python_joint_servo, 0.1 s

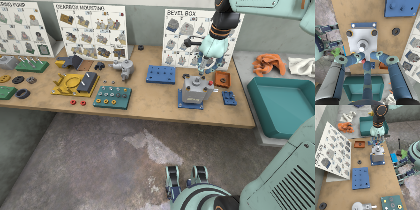R joints -2 6 91 0 71 39, 449 14 193, 1 0 -100, 79 -61 1, 16, tips 0 -16 146, 14 8 147, -14 8 147. Torso joints 175. Camera 48 210 560, 53 0 -85, 0 -100 0
arm.servo_j([-0.033, 0.107, 1.593, -0.009, 1.245, 0.687])
arm.gripper.move(0.016)
arm.move_thumb(0.000, -0.016, 0.146)
arm.move_index(0.014, 0.008, 0.147)
arm.move_middle(-0.014, 0.008, 0.147)
torso.move(0.175)

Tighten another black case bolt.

arm.servo_j([-0.073, 0.081, 1.628, -0.015, 1.246, 0.239])
arm.move_thumb(0.000, -0.015, 0.146)
